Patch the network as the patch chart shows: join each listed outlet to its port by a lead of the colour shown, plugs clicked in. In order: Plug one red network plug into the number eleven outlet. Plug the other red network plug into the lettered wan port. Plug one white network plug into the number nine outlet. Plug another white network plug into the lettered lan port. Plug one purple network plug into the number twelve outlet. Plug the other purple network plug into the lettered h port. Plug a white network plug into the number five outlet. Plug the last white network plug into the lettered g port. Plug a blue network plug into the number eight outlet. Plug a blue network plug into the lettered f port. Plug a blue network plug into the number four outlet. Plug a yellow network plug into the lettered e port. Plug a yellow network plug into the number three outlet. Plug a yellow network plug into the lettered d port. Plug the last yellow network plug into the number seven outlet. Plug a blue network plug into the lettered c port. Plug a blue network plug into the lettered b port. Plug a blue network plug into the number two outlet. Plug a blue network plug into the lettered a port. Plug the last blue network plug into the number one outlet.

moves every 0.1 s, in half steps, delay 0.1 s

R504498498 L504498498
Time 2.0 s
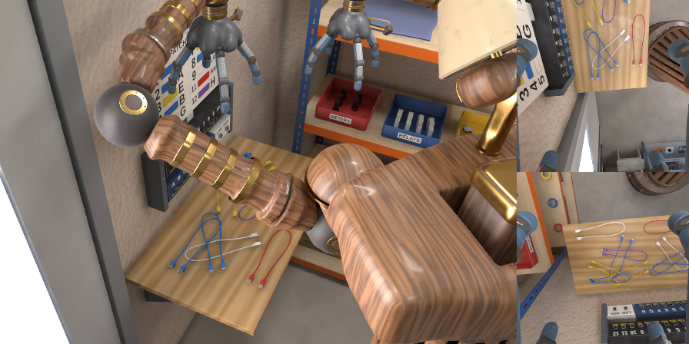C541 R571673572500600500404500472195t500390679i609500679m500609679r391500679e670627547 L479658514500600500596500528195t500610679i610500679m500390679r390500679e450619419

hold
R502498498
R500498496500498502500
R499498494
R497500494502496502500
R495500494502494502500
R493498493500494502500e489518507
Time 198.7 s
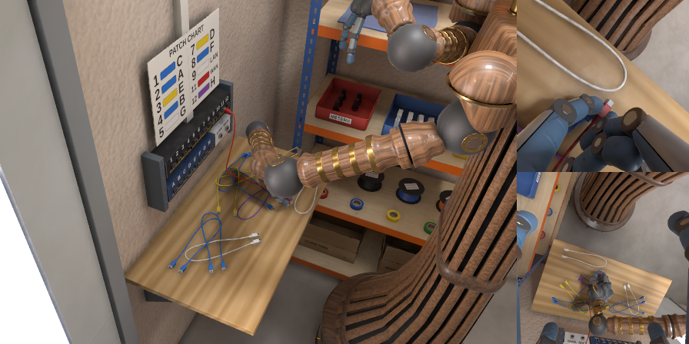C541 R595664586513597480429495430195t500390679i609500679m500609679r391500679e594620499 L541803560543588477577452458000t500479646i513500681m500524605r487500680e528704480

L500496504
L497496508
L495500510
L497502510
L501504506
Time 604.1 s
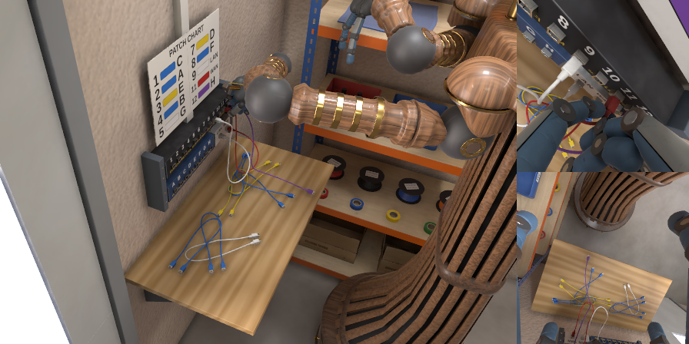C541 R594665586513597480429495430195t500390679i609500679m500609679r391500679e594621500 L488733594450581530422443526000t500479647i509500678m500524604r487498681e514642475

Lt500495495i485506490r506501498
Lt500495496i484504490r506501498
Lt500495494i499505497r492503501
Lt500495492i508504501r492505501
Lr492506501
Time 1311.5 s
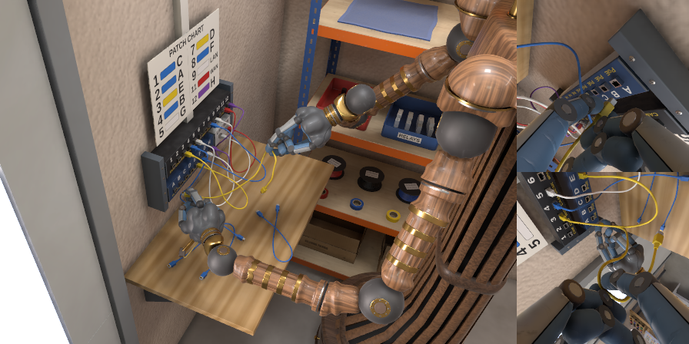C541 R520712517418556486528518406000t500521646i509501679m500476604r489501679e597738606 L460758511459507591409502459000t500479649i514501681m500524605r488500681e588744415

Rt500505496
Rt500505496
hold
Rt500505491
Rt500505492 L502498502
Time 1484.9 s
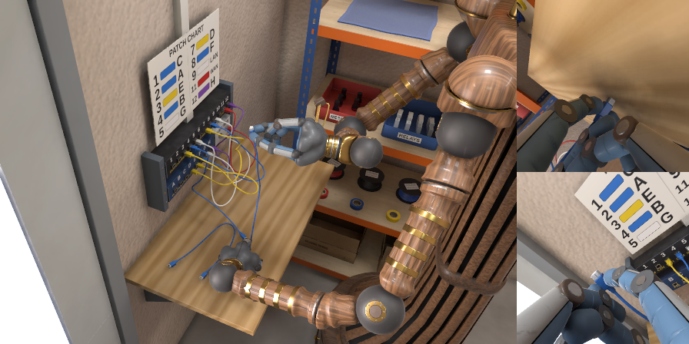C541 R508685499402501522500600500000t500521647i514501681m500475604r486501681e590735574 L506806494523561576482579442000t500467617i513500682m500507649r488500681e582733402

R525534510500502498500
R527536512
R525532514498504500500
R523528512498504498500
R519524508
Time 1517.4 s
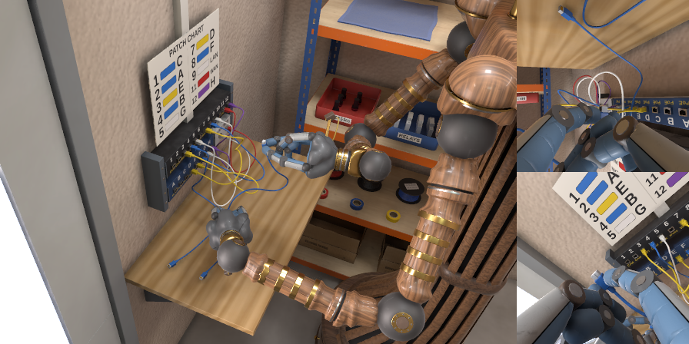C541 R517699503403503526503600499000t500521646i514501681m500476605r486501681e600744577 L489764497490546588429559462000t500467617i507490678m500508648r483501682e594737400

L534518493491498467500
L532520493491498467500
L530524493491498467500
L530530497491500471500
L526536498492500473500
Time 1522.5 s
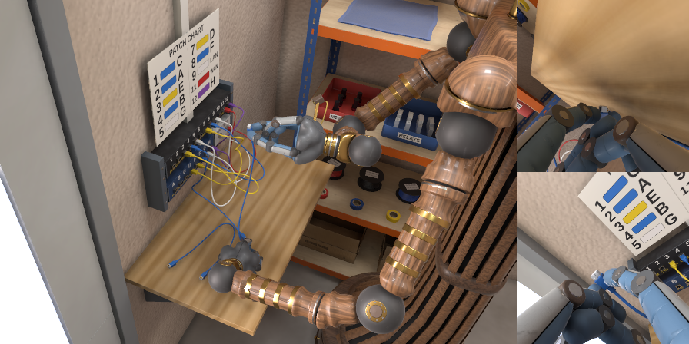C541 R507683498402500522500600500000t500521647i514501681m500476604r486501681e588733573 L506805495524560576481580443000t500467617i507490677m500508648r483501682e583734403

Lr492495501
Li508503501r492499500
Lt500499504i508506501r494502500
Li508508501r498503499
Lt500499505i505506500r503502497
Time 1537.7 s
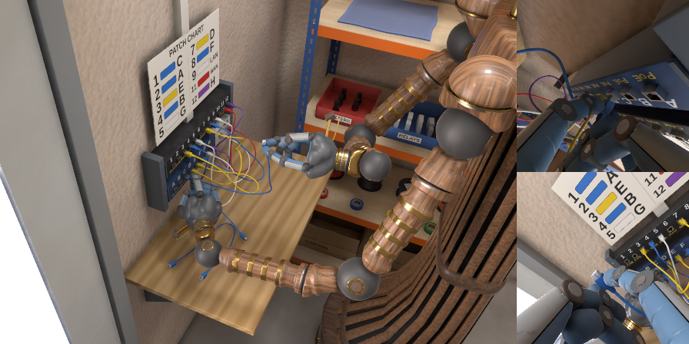C541 R517699503403504526503600498000t500521647i514501681m500475604r486501681e600743576 L461760530475493597403495475000t500466616i513501681m499507649r486501681e577748434

L498500504
hold
hold
L498498502
hold
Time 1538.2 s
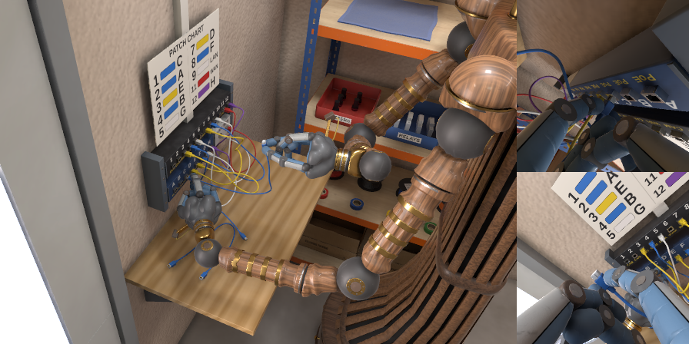C541 R517699503403504526503600498000t500521646i514501681m500476605r486501681e600743576 L461760530475493597403495475000t500466617i513501681m499507649r486501681e577748434

L496498502
L494500503
L494500503
L494500505
L494500505
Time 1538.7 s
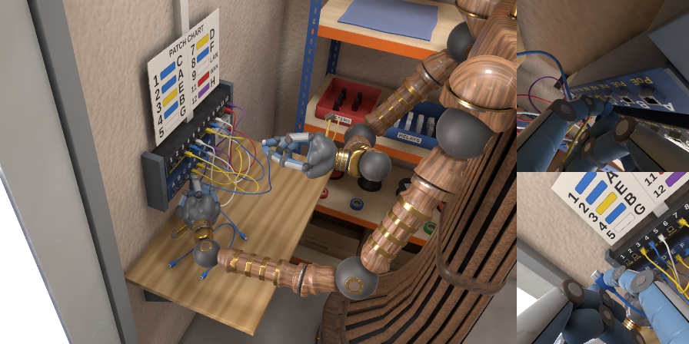C541 R517699503403504526503600498000t500521647i514501681m500475604r486501681e600743576 L460760530475493597403495475000t500466617i512500680m499507649r486501681e576748434

L496500504
Lt500500503i496497498m501509492r507497496
Li495495496r509496495
Lt500499505i494494496r511495494
Li492496495m500509492r514496492
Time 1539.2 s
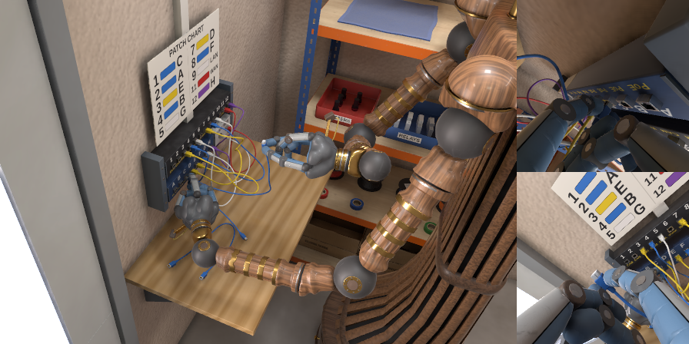C541 R517699503403504526503600498000t500521646i514501681m500476605r486501681e600743576 L458760531475493597403495475000t500467616i513499680m500508648r486499681e575747434

Li489497493r516499491
Li486500492r517503491
hold
hold
hold
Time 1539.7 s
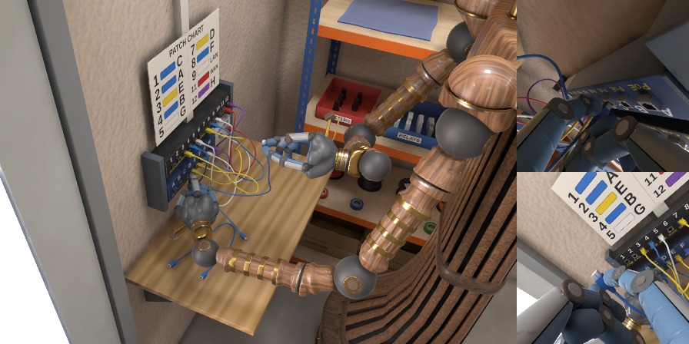C541 R517699503403504526503600498000t500521647i514501681m500475604r486501681e600743576 L459760531475493597403495475000t500467617i513498680m499507649r488497680e575747434

L504496500
L506496495t500499503i495502498r504504497
L507496489t500499504i491503497r506506496
L509496483t500499505i490504497r508507494
L508496475r512505493
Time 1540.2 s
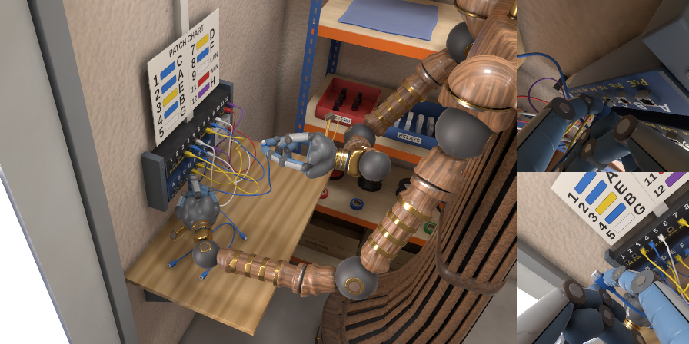C541 R517699503403504526503600498000t500521646i514501681m500476605r486501681e600743576 L459760529475493597403495475000t500467616i513501681m499508649r486502680e576748434

L507496467i487500494r516501492
L508496459498500500500i485497492r514496493
L510496457498500498500
L518494454496498496500
L526494454493494493500
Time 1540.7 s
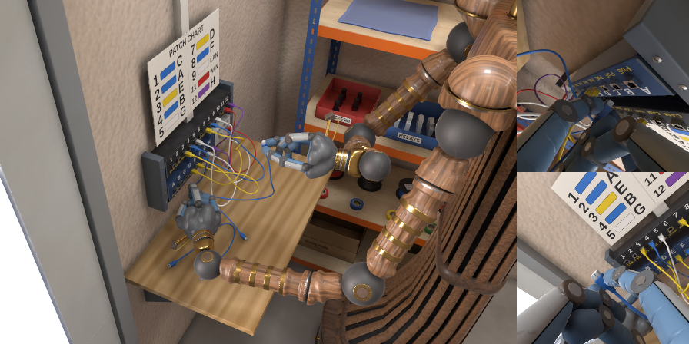C541 R517699503403504526503600498000t500521647i514501681m500475604r486501681e600743576 L461759518474495596404496474000t500467617i513500682m499507649r487501680e580748430

L536492455493492491500
L542492458493492487500
L545492464488492483500
L546494470488494479500
L542496474488498475500
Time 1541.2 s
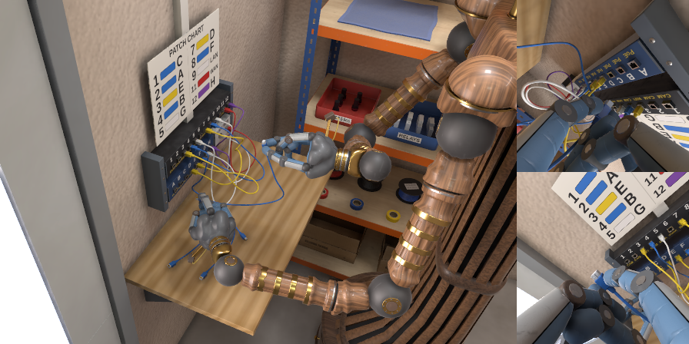C541 R517699503403504526503600498000t500521646i514501681m500476605r486501681e600743576 L471758506466507594406505465000t500466616i513500682m499507649r487501680e597752424

L536498479487502471500
R502498502 L529500483487504469500
L525502488487506469500
L525500488489508467500
L525500490489508467500
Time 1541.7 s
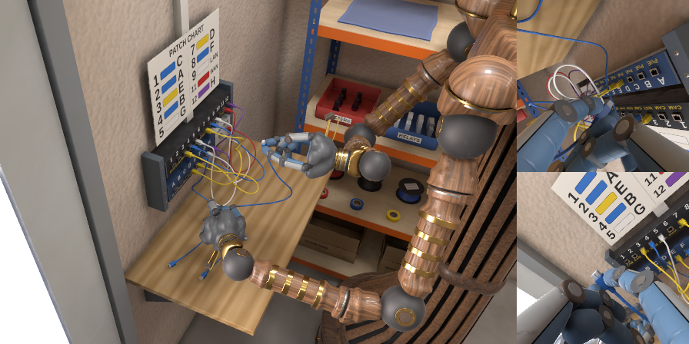C541 R517699503403504526503600498000t500521647i514501681m500475604r486501681e600743577 L479760501472527592411528465000t500467617i513500682m499507649r487501680e601747413

L525504490489506467500
L525506492489504467500
L528506494489502467500
L532508493491502467500
L534514493491500467500e482478481
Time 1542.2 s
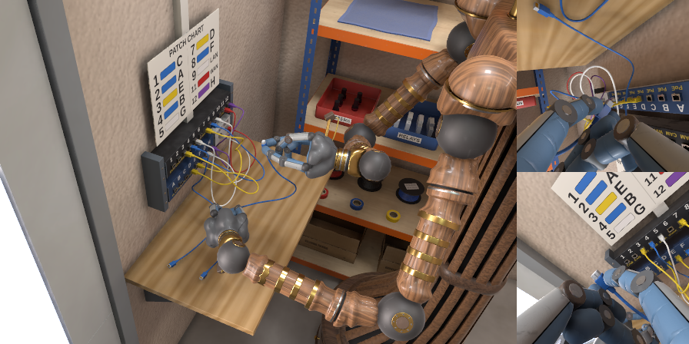C541 R517699503403504526503600498000t500521646i514501681m500476605r486501681e600743577 L486762498486542590423552464000t500467616i513500682m499507649r487501680e595738401

L533516491491500467500e485480485
L534516493491498467500
L534516493491498467500
L534520495491498467500
L530524493491498467500
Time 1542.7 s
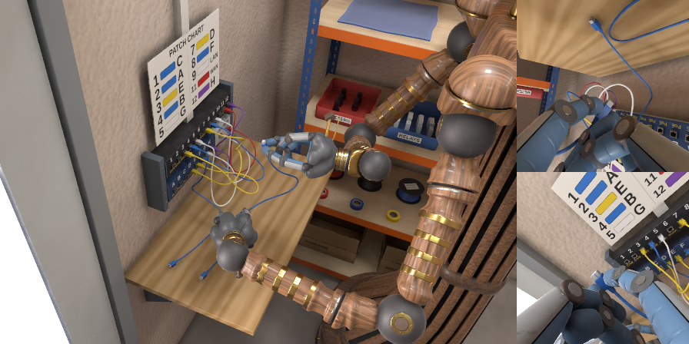C541 R517699503403504526503600498000t500521647i514501681m500475604r486501681e600743577 L496768495500552586444571457000t500467616i513500682m499507649r487501680e592732395

L528530496491500469500
L526536498492500473500
L524544500492500477500
L520550502492502479500e481504514
L518552502492502479500
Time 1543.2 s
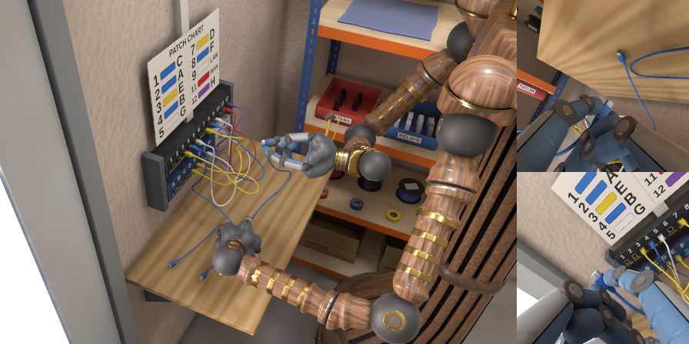C541 R517699503403504526503600498000t500521646i514501681m500476605r486501681e600743577 L502777494513556582464580452000t500467617i513500682m499507649r487501680e588729394

L516552503494502480500
L512546501495500486500
L510536503495500488500
L510524503495502492500
L508516501495502494500
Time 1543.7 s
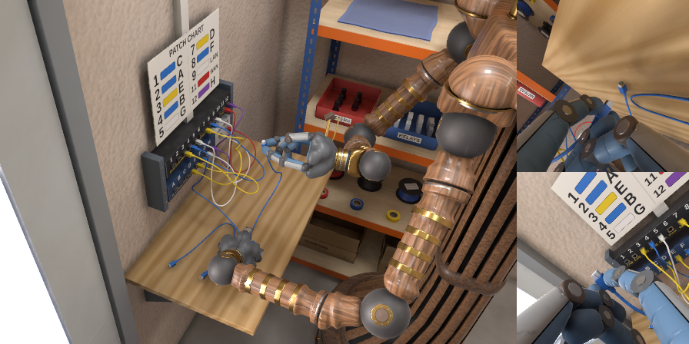C541 R517699503403504526503600498000t500521647i514501681m500475604r486501681e600743577 L506791494524557579477582448000t500467616i513500682m499507649r487501680e584730398

L504508502
L502500502
hold
hold
hold
hold
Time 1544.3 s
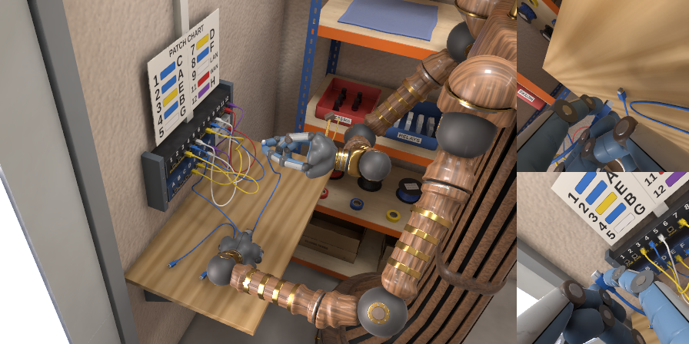C541 R517699503403504526503600498000t500521647i514501681m500476604r486501681e600743577 L507793494525557578479582447000t500467617i513500682m499507649r487501680e582730398

L502498500
hold
L502498500
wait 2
R500494500
R496488498
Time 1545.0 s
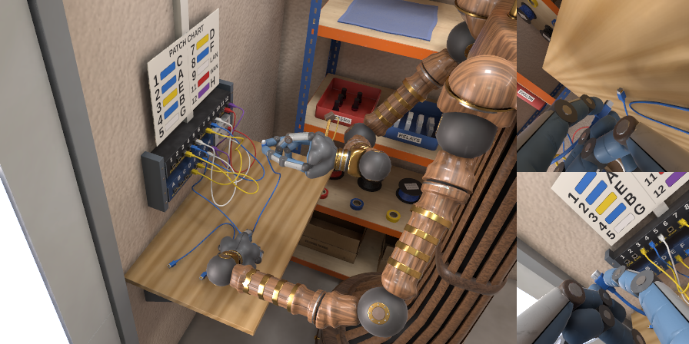C541 R517699503403504526503600498000t500521647i514501681m500476605r486501681e600743577 L506793494525557578479582447000t500467617i513500682m499507649r487501680e582730398

R492480497500498502500
R490476495
R485468493500498502500
R481462492502496502500
R481462490502496502500
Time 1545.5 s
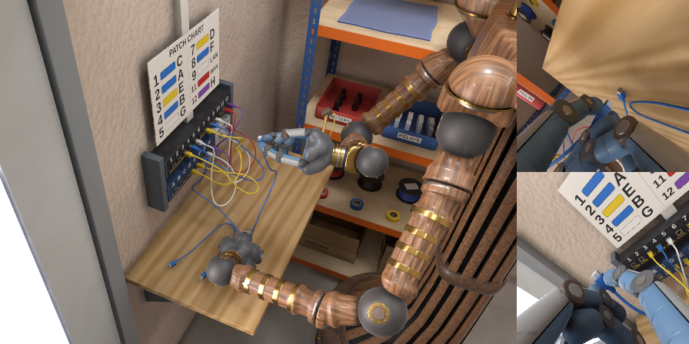C541 R514693501403503525502600499000t500521647i514501681m500476604r486501681e596740575 L506793494525557578479582447000t500467616i513500682m499507649r487501680e582730398

R481462490500496502500
R483466491
R488472495500498502500
R494480497
R496484498500498502500
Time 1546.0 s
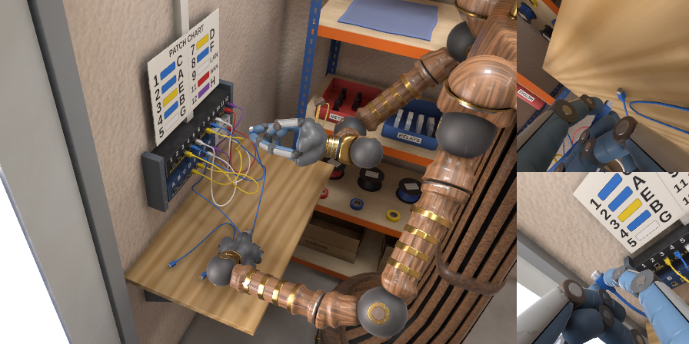C541 R508684498403501522501600500000t500521647i514501681m500476605r486501681e589734573 L506793494525557578479582447000t500467617i513500682m499507649r487501680e582730398

hold
hold
hold
hold
L502502502500498500500
L502508502
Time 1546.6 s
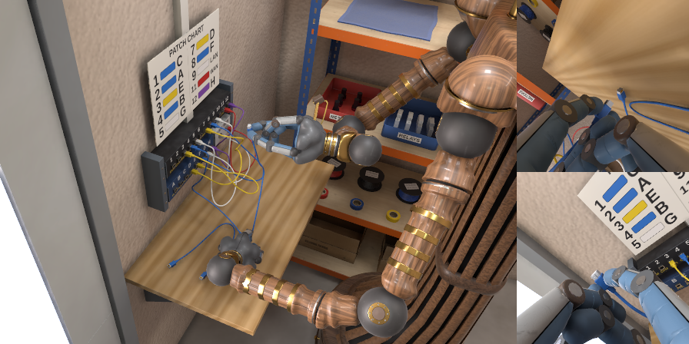C541 R507683498402501522501600500000t500521647i514501681m500476604r486501681e588733573 L506793494525557578479582447000t500466616i513500682m499507649r487501680e582730398

L502516502
L502522502500498498500
L502526502
L502526502498498498500
L502526502
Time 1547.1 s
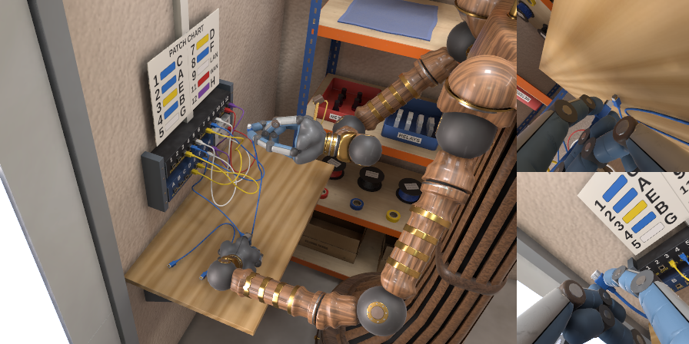C541 R507683498402501522501600500000t500521646i514501681m500476605r486501681e588733573 L506798494525557578480582447000t500467617i513500682m499507649r487501680e582732400

L504522502
L504518502500498498500
L502510502
L502504502
hold
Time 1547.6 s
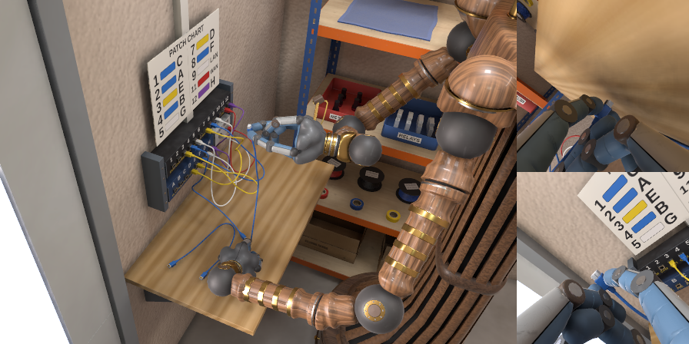C541 R507683498402501522501600500000t500521647i514501681m500476604r486501681e588733573 L506804495525557578483582446000t500466616i513500682m499507649r487501680e582733402

hold
hold
Lt500499503i504500501r492500501
Li507500501
Lt500499504i508500501r492500501
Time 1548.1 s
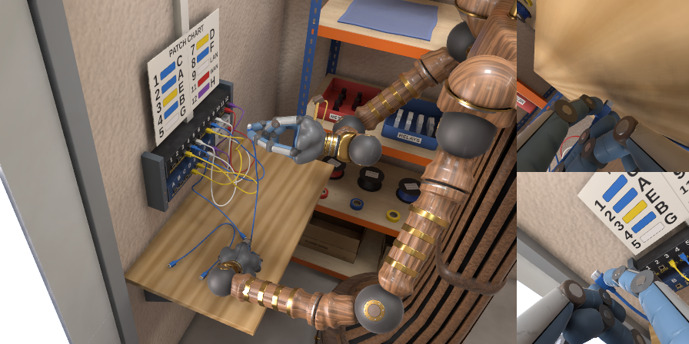C541 R507683498402501522501600500000t500521646i514501681m500476605r486501681e588733573 L506805495525557578483582446000t500467616i513500682m499507649r486501680e582733402

Lt500499505i505500500r495500500
Lt500499506i502500499r499499499
Li500500498r501499498
hold
Lt500499503i500500498
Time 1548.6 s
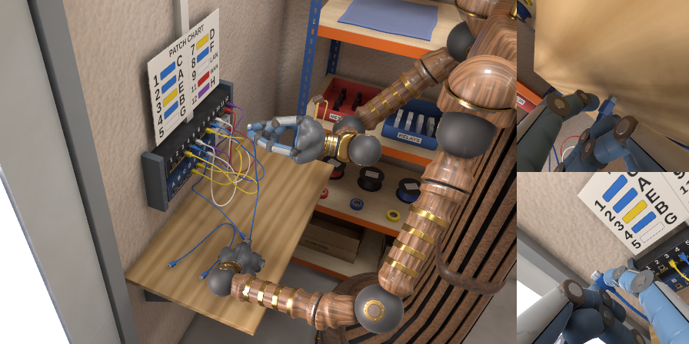C541 R507683498402501522501600500000t500521647i514501681m500476604r486501681e588733573 L506805495525557578483582446000t500467617i519500681m499507649r479500680e582733402

hold
hold
Lt500499504
hold
Lt500499505
L502498502498500500500t500499506
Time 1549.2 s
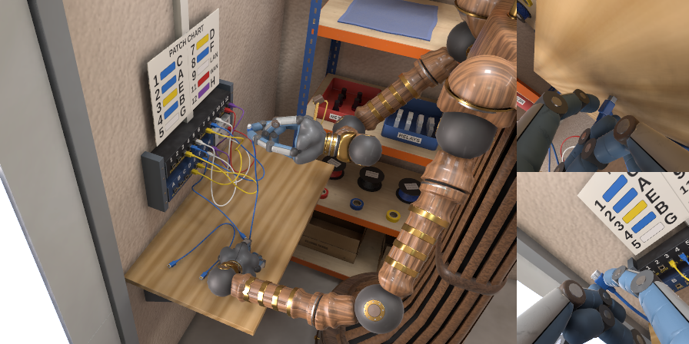C541 R507683498402501522501600500000t500521646i514501681m500476605r486501681e588733573 L506805495525557578483582446000t500467616i519500679m499508649r480500679e582733402

L502496504498498498500
L502494504496496496500
L503494506496496496500t500499503
L503494506496496496500
hold
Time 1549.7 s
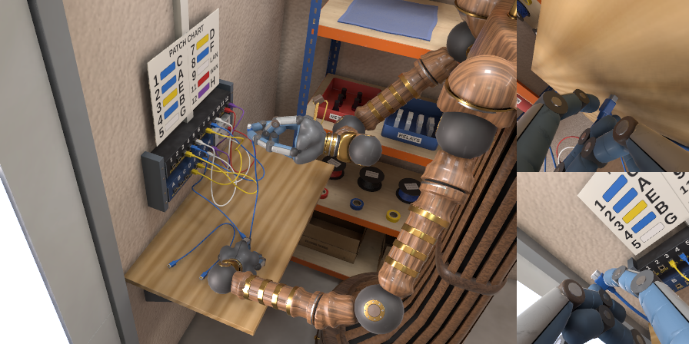C541 R507683498402501522501600500000t500521647i514501681m500476604r486501681e588733573 L506804495524559577486581443000t500467617i519500679m499507649r480500679e581732402

L502498502498498498500t500499504
Le499504506
Lt500499505
Lt500499506
Li492500499r508500499
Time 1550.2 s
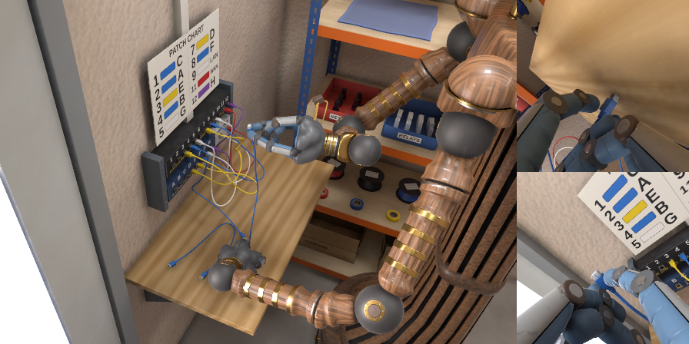C541 R507683498402501522501600500000t500521646i514501681m500476605r486501681e588733573 L506804496524559577488580442000t500467616i519500679m499508649r480500679e582733402

hold
Lt500499503i492500499r508500499
Li495500500r507500499
Li492500499r508500499
Lt500499504
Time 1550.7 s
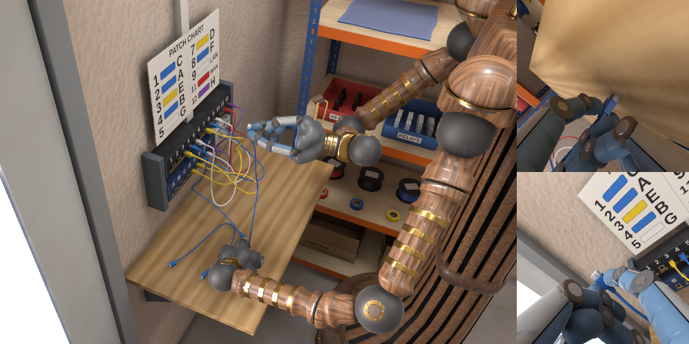C541 R507683498402501522501600500000t500521647i514501681m500476604r486501681e588733573 L506804496524559577488580442000t500467616i514500679m499508649r486500679e582733402

Li491501497r508500498
Lt500499505i487503494r511501495
Li485503491r513502493
Li486504492r513503492
hold
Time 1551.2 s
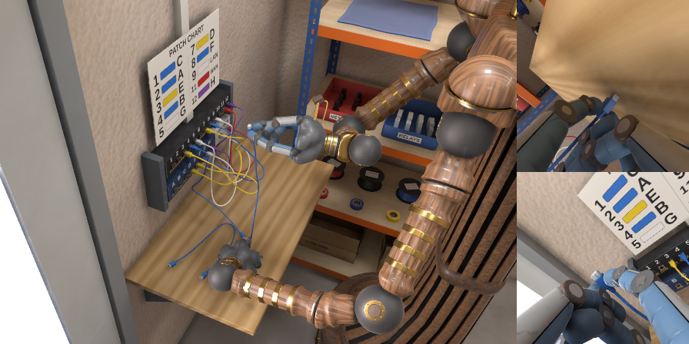C541 R507683498402501522501600500000t500521646i514501681m500476605r486501681e588733573 L506804496524559577488580442000t500467616i513499682m499508649r488499681e582732402

hold
hold
R506504503 L502500502
R510512505
R519520508500502498500
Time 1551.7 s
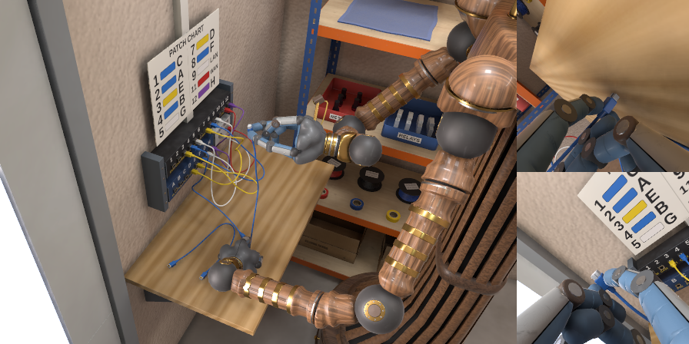C541 R507683498402501522501600500000t500521647i514501681m500476604r486501681e589734573 L506804496524559577488580442000t500467616i513500681m499508649r488500680e582732402

R523528512
R527536514500504498500
R531542515
R529538513498504498500
R525534512
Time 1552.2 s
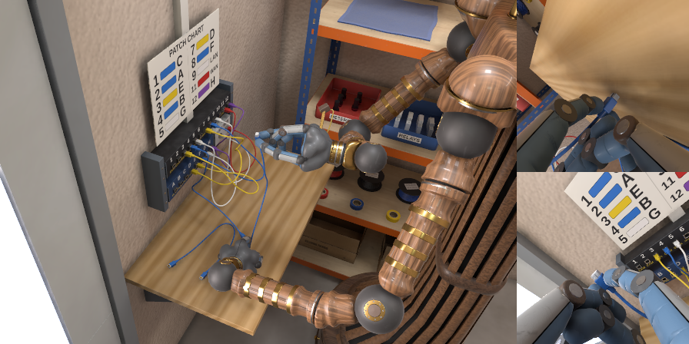C541 R512691501403502523502600500000t500521646i514501681m500476605r486501681e595740575 L506804496524559577488580442000t500467616i513501681m499508649r488501680e581732402

R519526510
R513516507500502500500
R508506503
hold
hold
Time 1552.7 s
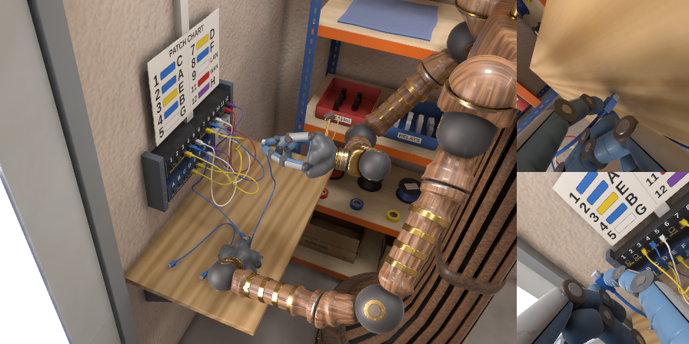C541 R517699503403503525503600499000t500521647i514501681m500476604r486501681e601744577 L506804496524559577488580442000t500467616i513501681m499508649r488501680e581732402

hold
L502494500502502502500
L500486498502504504500
L500476496505506506500
L497466494507508507500
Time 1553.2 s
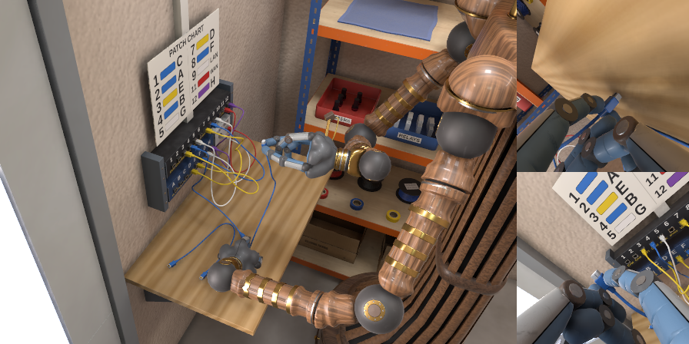C541 R517699503403503525503600499000t500521646i514501681m500476605r486501681e601744577 L506803495525559577486581443000t500467617i513503681m499508649r488502680e581732402

L495454492509508509500
L495442494509508511500
R504500502 L493434495509508513500
L492430495509506515500e503492488
L492426497510504517500e509494487
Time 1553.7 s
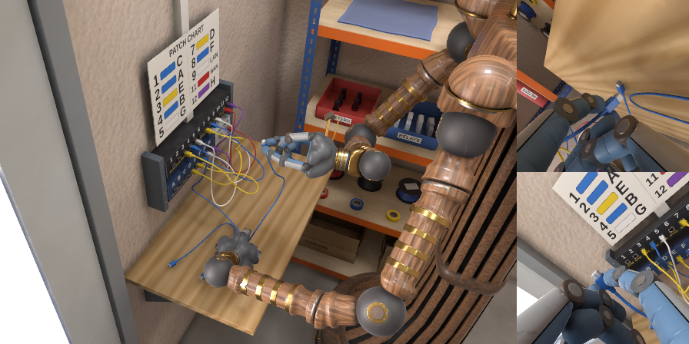C541 R517699503403503525503600499000t500521647i514501681m500476604r486501681e601744577 L504791494525556579476583449000t500467616i513503681m499508649r488502680e581729398

L490426499508504519500e507492487
L486434503508502521500
L484442503510502523500
L482452506510504527500
L479462508511504529500
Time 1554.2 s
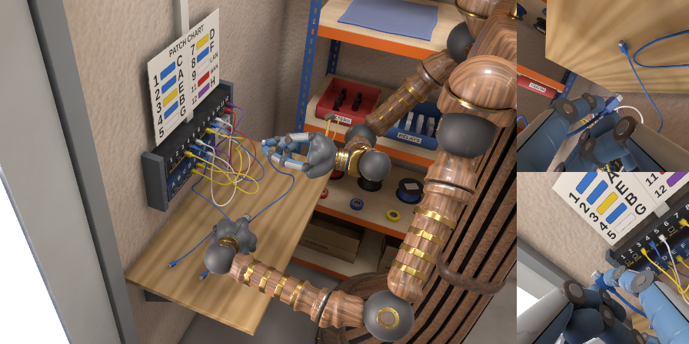C541 R517699503403503525503600499000t500521646i514501681m500476605r486501681e601744577 L500772493518554583458580457000t500467617i513503681m499508649r488502680e584727394

L475472510511504531500
L473478510511504533500
L475482512513504535500
L475482512513502535500
L475484510511502535500
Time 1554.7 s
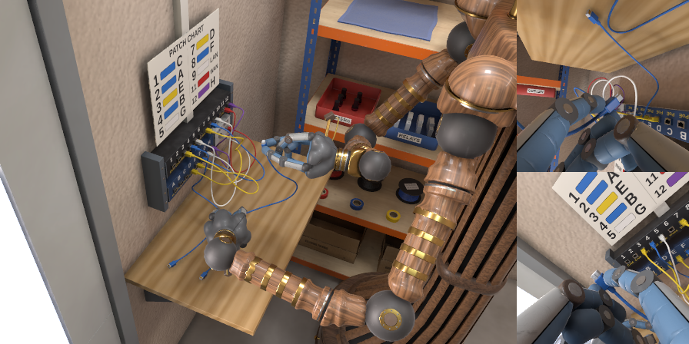C541 R517699503403503525503600499000t500521647i514501681m500476604r486501681e601744577 L492763496505548588432566468000t500467616i513503681m499508649r488502680e586731397

L475486512511500535500
L477488514513498535500
L479492514513496533500
L479494514513494533500
L481494516513494535500e524540546
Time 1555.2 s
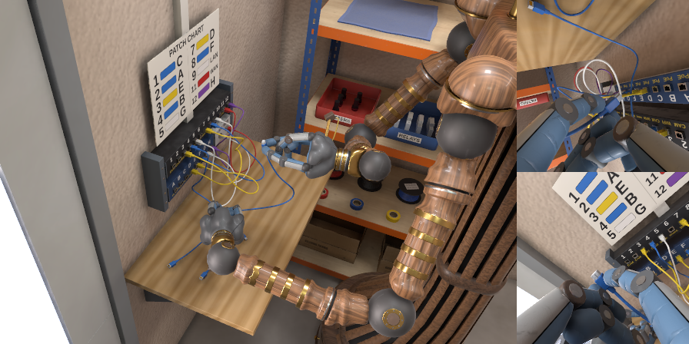C541 R517699503403503525503600499000t500521646i514501681m500476605r486501681e601744577 L484760499492538592415546474000t500467617i513503681m499508649r488502680e590738403

L481496518513492535500
L481498518513492533500
L479498518513492529500
L478500522512492527500
L474498526510490523500
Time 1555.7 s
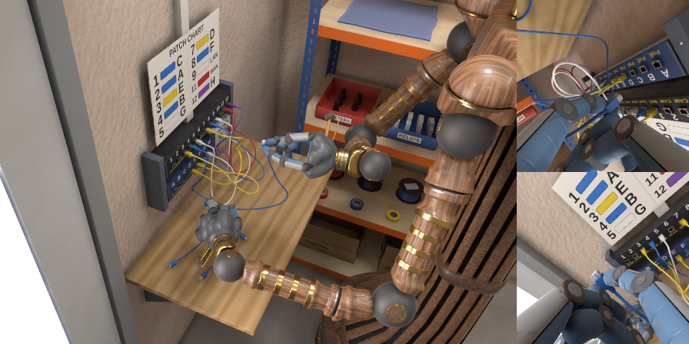C541 R517699503403503525503600499000t500521647i514501681m500476604r486501681e601744577 L477758503476520595405518473000t500467616i513503681m499508649r488502680e596748416

L475498532510490519500
L473498537507490515500
L471500539507488511500
L473498539505490508500
L480500542503492506500
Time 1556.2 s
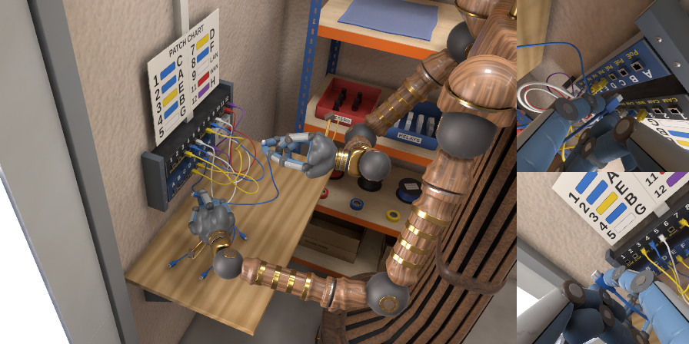C541 R517699503403503525503600499000t500521646i514501681m500476605r486501681e601744577 L468758512465506594406504465000t500467616i513503681m499508649r488502680e595752426

L486500541502494504500
L492500541502494502500
L497500536
L503500534
L507500530
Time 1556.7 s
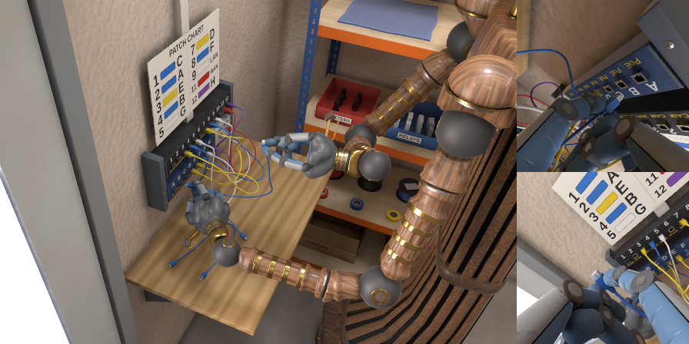C541 R517699503403503525503600499000t500521647i514501681m500476604r486501681e601744577 L463759523461503592408501461000t500467617i513503681m499508649r488502680e592754432

L506500528
L506500522
L507498515
L505498512
L505498510
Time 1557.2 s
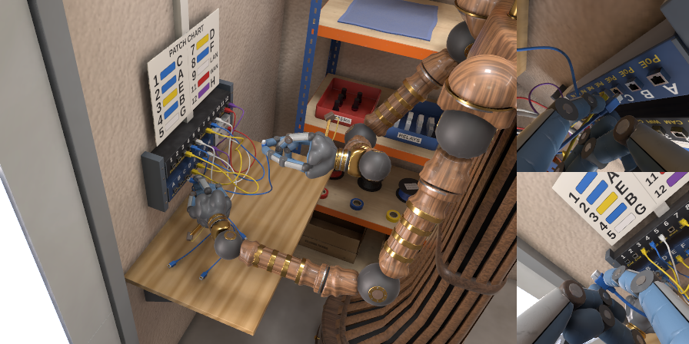C541 R517699503403503525503600499000t500521646i514501681m500476605r486501681e601744577 L464759529461503592408502460000t500467616i513503681m499508649r488502680e592754434

hold
hold
hold
L502496502500500496500
L502496502499502490500
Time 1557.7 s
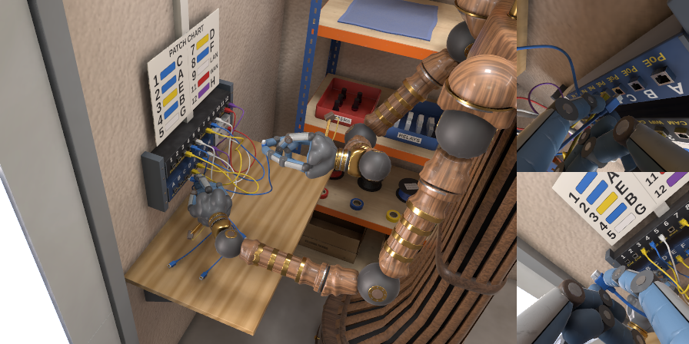C541 R517699503403503525503600499000t500521647i514501681m500476604r486501681e601744577 L464760530460503592408502460000t500467617i513503681m499508649r488502680e592754434

L502496504499502484500
L502494504500502482500
L500494504501502486500
L500496504499502490500
hold
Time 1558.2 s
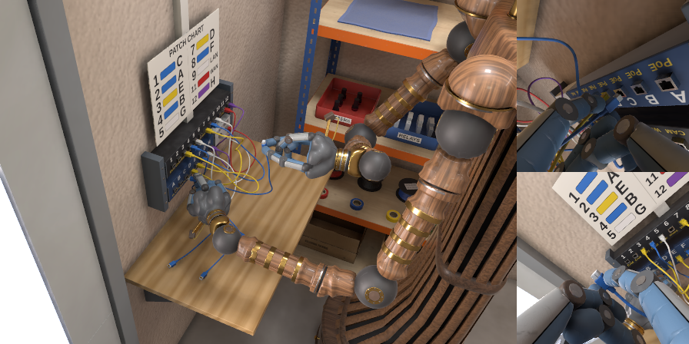C541 R517699503403503525503600499000t500521646i514501681m500476605r486501681e601744577 L464759531462508592409513462000t500467616i513503681m499508649r488502680e589752430

hold
hold
L502494500497498490500
L500492500496498480500
L498490500496500482500
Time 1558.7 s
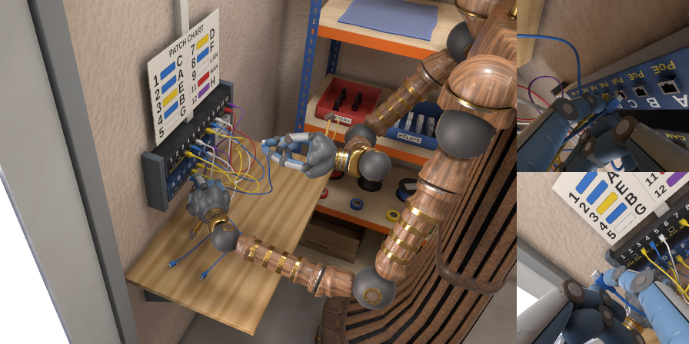C541 R517699503403503525503600499000t500521647i514501681m500476604r486501681e601744577 L464759531463512592409518462000t500467617i513503681m499508649r488502680e587750428

L500492504497500486500
L500494504
L500496502500500498500
hold
L502496502
